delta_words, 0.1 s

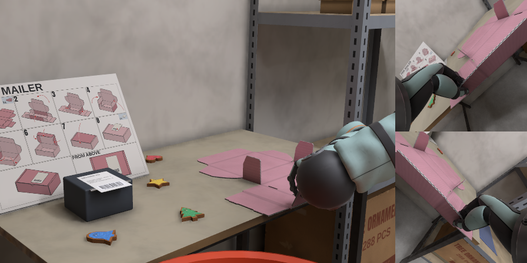R 489 430 1355, -16 97 18, -66 -24 71, 0, tips 13 33 104, 17 43 106, 4 44 105. L 246 430 1130, -16 97 17, 66 24 -71, 0, tips 13 -35 104, 19 -45 105, 3 -45 105. Base. Camera 471, 0 25 97, 100 -1 0

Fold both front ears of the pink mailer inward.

R left 2 up 1 away 1 ccw 2 open 1t506538474i497471482m501488493 L left 1 up 1 away 2 cw 2t506463474i497525484m501512493 B500500500
